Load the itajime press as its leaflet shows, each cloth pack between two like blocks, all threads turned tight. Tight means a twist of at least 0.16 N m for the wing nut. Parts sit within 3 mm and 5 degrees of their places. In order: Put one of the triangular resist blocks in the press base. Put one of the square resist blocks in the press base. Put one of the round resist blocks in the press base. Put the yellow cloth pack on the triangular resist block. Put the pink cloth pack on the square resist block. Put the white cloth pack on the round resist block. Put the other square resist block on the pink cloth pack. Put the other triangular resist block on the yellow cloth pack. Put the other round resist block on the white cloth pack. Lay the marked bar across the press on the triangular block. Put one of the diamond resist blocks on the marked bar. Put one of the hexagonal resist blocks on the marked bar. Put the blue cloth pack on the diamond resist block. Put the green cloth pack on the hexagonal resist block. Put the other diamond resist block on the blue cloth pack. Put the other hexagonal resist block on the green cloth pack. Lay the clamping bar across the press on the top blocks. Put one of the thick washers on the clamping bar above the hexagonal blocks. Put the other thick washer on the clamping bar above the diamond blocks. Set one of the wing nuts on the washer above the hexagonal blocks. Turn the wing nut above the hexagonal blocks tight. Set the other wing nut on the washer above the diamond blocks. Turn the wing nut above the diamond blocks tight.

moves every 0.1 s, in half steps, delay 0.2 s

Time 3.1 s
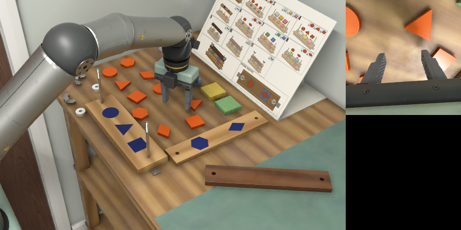C540 R503704501500600500588500452059e452615432

R522470512
R537488522
R551514532
R544532528
R525532515500502500500
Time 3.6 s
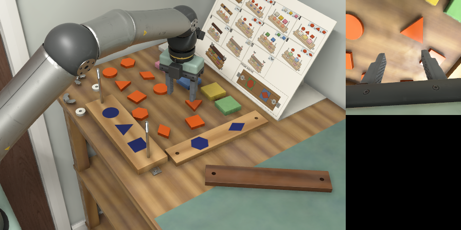C540 R509698505500600500588500452059e455620437

R509520505
R502510501
hold
hold
R500502500
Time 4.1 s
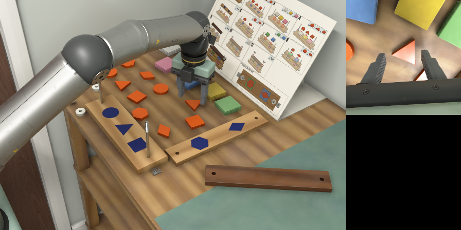C540 R514704508500600500587500451059e458625440

R500512500
R500522500e509510496
R500522500
R500516500
R500510500
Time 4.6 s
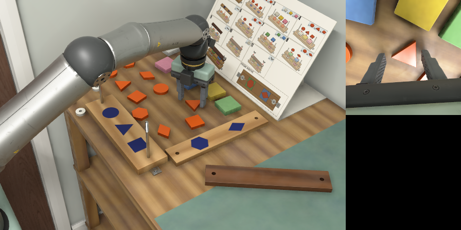C540 R514707508500600500587500451059e459626439

R500504500500500500460
R500500500500500500460
R498500499500500500460
R500500500500500500490
R500498500500500500490
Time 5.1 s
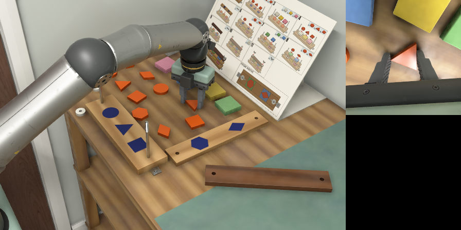C540 R514709508500600500587500451042e459627439

R500486500500500500490
R495470497
R481458487
R461452475500498500500
R435456458
R414468444499498502500
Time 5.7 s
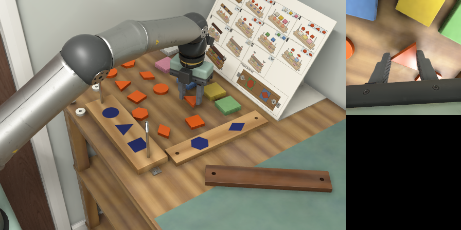C540 R512703506500600500587500451042e457623437

R403478437
R399484436499498502500
R395486435e426434445
R399492436499498502500
R412504443
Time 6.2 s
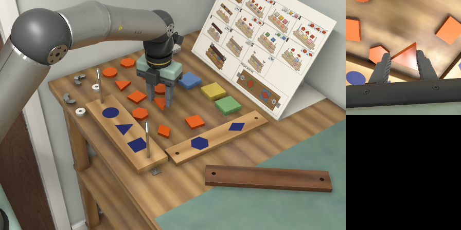C540 R489695492500600500588500453042e441601423

R427518454498498501500
R452532469
R477540486500498500500
R493536496
R496524499
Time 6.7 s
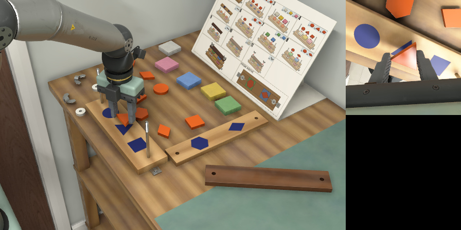C540 R466699478500600500589500455042e425591415

R500510500
hold
hold
hold
R500500500500500500511
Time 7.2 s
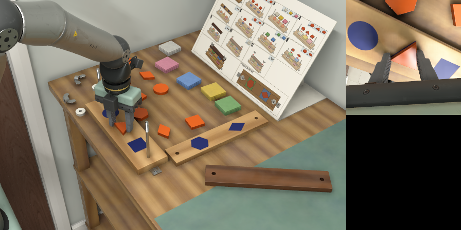C540 R466704477500600500589500455042e426592416

hold
hold
hold
R500494500
R500480500
R510466503500496500500
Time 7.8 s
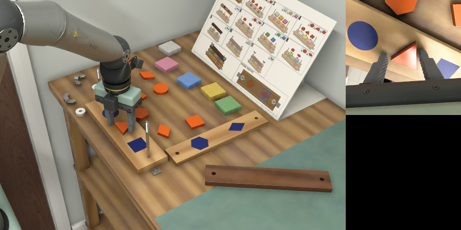C540 R466703477500600500589500455053e426592416

R525458507500488500500
R551464510500476500500
R579478515500462500500
R600494520499450502504
R612504524500438500500e596560503
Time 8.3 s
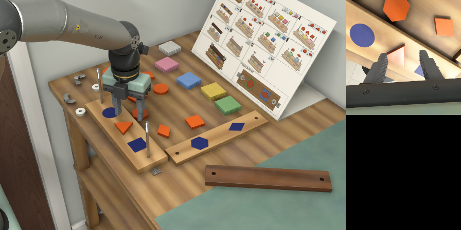C540 R474694479500600500595500468053e426592414

R614510524501434498500
R614512524501436498500
R602520523500444500500
R584532518500458500500
R557536513501472498500
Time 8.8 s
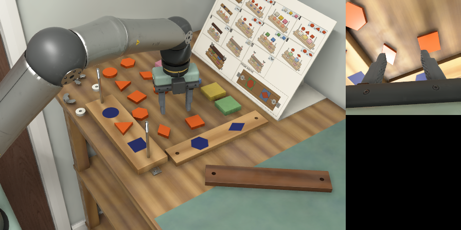C540 R505696485499600500597501525057e450608416

R527534507501484498500
R510524503
R501510502501498498500
hold
hold
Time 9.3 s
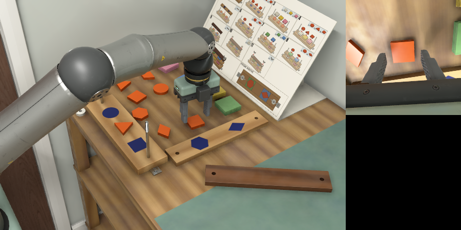C540 R515704487499600500590501543057e461620420

hold
R500512500
R500524500
R500524500
R500518500
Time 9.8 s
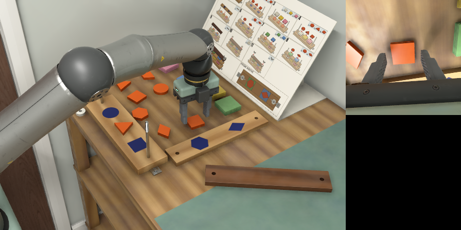C540 R515706487500600500590500543057e461620420

R500510500
R500504500500500500460
R498500499500500500460
R500500500500500500460
hold
R500500500
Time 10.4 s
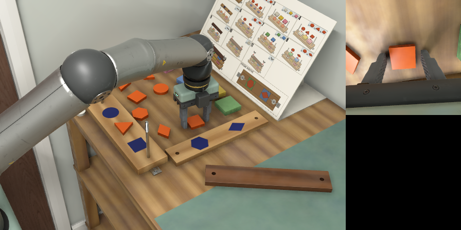C540 R515709487500600500590500543057e462621420

R498500499500500500460
R500498500
R500484500
R495470497
R479456484500498500500
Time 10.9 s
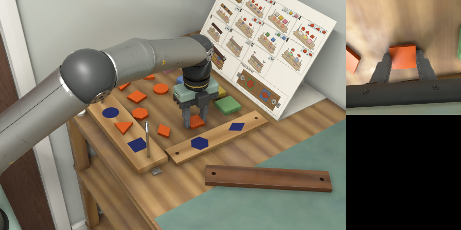C540 R515709487500600500590500543040e462621420

R460450471500496500500e469454463
R434454451500494500500
R413466438499492502500
R401476428499490502500
R399486428499488502500
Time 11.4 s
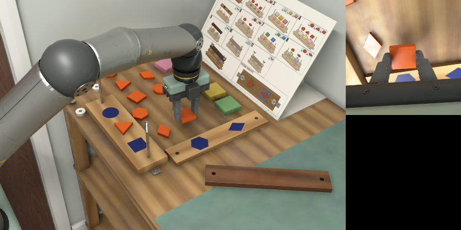C540 R506698481501600500589499546040e454610413

R410498435499490502500
R424514445499494502500e438464469
R450530464499496502500
R474540483
R491536495
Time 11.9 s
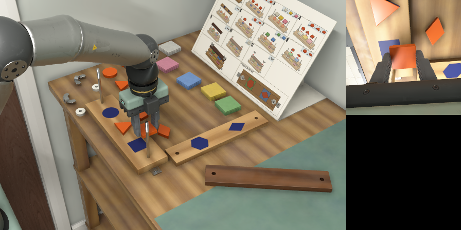C540 R481696463500600500585500553040e432594400

R499524498
R500512500
R500504500
hold
hold
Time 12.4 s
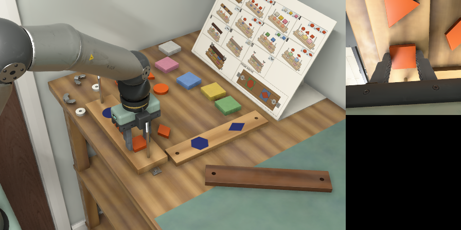C540 R478703461500600500584500554040e433595400

R500502500500498500511
hold
hold
hold
R500492500
R500478500
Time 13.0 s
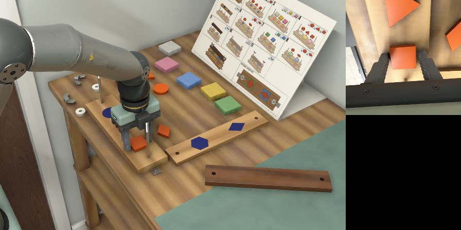C540 R478704461500600500584500555051e433595400

R502466509500502500500
R505458526502504501500
R512462555503504503500
R517476583505506503500
R522492605507508504511
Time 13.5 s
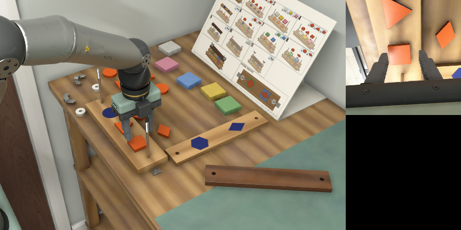C540 R479696465500600501585500553051e431593401

R522500613507510504500
R522504618509510505500
R522506620509510505500
R524508618509510505500
R524512618510510503500e543560571
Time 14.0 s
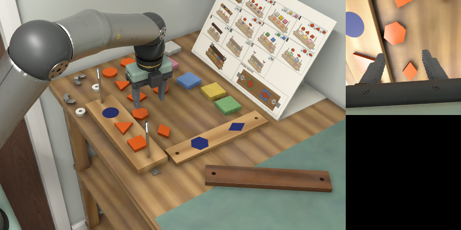C540 R485694495495600508589501546062e445603414

R522518605510510503500
R518528588508508502500
R513534559
R506532531502502499500
R504522509
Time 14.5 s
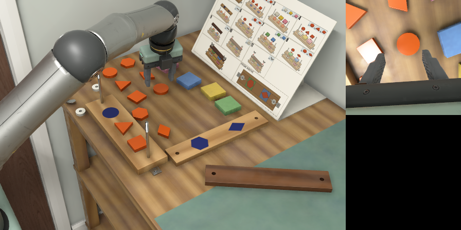C540 R490700523493599515592501539062e456619433

R502510501
hold
R500500500502500501500
hold
hold
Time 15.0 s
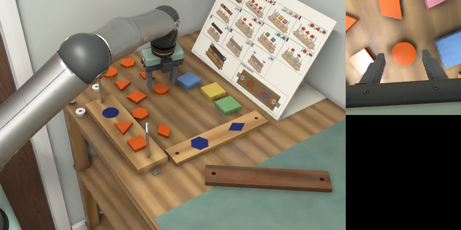C540 R491704525493599516592500538062e457623437

R501512498
R502522499
R502524499
R500518500
hold
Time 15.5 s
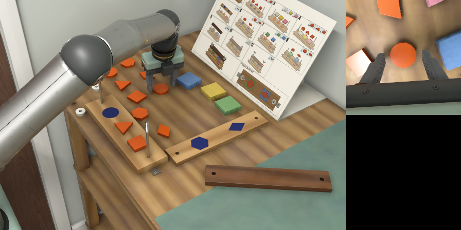C540 R491707525493598516593500538062e458624437

R500502500
R500500500500500500460
R500500500500500500460
R500500500500500500460
R500500500500500500490
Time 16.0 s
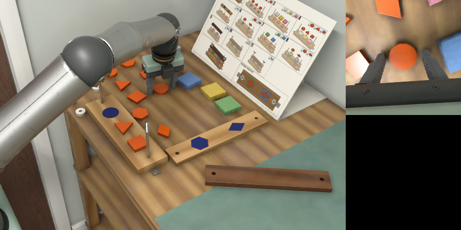C540 R491709525493598516593500538047e459624437

R500498500500500500490
R500488500500500500490
R496474499
R489460489
R476454475500502500500
R456456455
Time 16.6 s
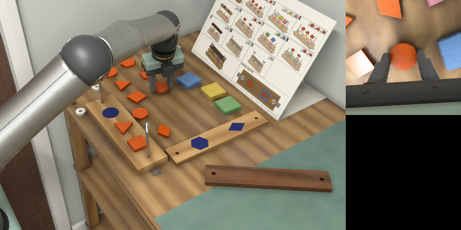C540 R491706525493598516593500538045e458623436

R437466442500504500500
R425474430500506500500e453432436
R421482425498506501500
R423488424498504501500
R424494428499504502500
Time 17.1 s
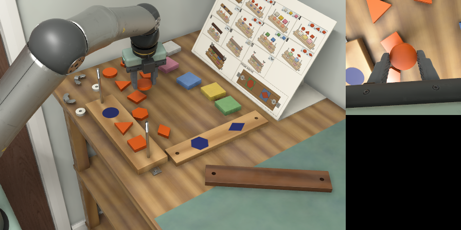C540 R477695512495598517594499535045e448607423

R436508437499504502500
R450524454
R472534474
R487536488
R497530497
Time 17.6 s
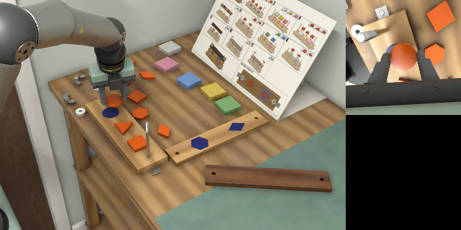C540 R459696494495599516595500531045e432594412

R500520500500502500500
R500510500
hold
hold
R500500500500500500511
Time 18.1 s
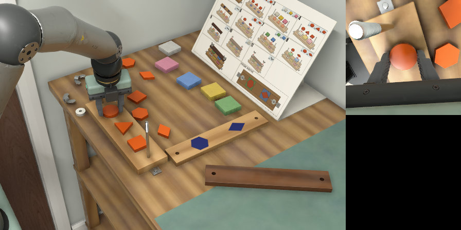C540 R457703493494599516595500531045e434595413

hold
hold
hold
R500498500
R500486500
R504474501
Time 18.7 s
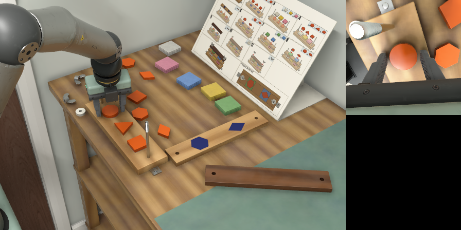C540 R457703493495599516595500531056e434595413

R517462507500508500500
R536458514500518500500
R562468525500528500500
R588482536500540500511
R605496542500552500500e548536538
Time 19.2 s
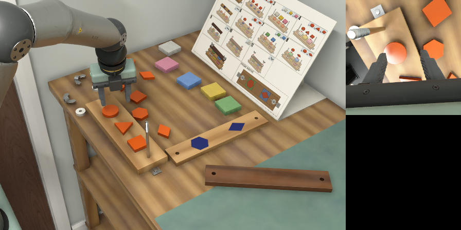C540 R463694495496598517598500521056e431594412

R610502544500560500500e550540546
R612506544500566500500e543542555
R612506546501570498500e539546562
R612506544501570498500e536554566
R612506544501568498500e537562570
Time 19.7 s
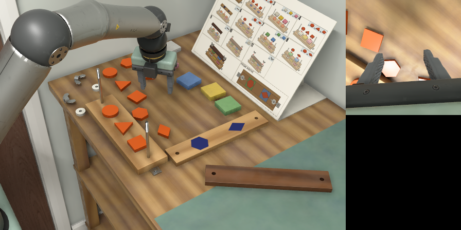C540 R492694506505599516595501468067e443603423

R610508544501564498500e539574572
R608512543501558498500
R594524537501544498500
R571534529501532498500
R543534516501520498500
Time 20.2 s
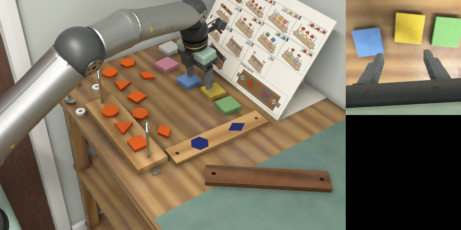C540 R524697519513599510558500418067e456628446

R519530507501510498500
R506516502501504498500
R500506500
hold
R500500500
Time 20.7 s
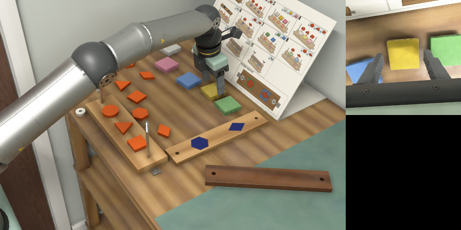C540 R530703521515599509549500413067e458637451

R500504500
R500514500
R502522501
R502524501
R500518500
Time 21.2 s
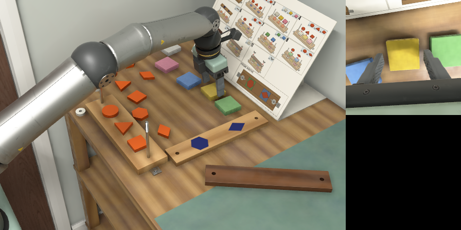C540 R530705521515598509549500413067e459636451

R500510500
R500504500500500500460
R500502500500500500460
R500500500500500500490
R500500500500500500490
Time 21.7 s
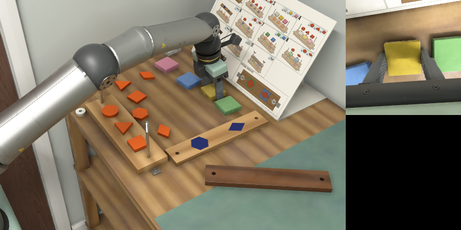C540 R530708521515598509549500413055e459638451

R500498500500500500490
R498488499
R497474497
R484458490
R469450477
R444456460
R426468445499498502500
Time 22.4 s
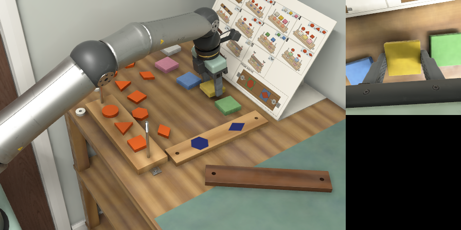C540 R529703520515598509549500413055e458634450

R411476437499496502500e450404431
R408484434e443412433
R406486432499498502500e435422439
R406486432499496502500e430430444
R405486431e425436447
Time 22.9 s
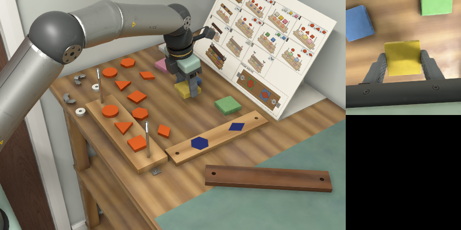C540 R508695505515598509551500414055e445608434

R406486434498498501500
R406488434498496501500
R410494435
R424506445
R440520459499498502500
